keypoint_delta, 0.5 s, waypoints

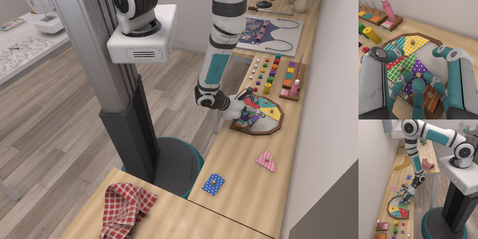R 243 683 635, 76 63 14, -45 68 -58, 51, tips 0 -59 146, 57 -18 147, 12 16 146, 13 -17 93, -19 -6 147. Base. Camera 714, -6 73 68, 100 8 0

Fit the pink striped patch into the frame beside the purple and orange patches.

R500484494500498505500502495i499500500m500500500r500500500l500500499 B499500500
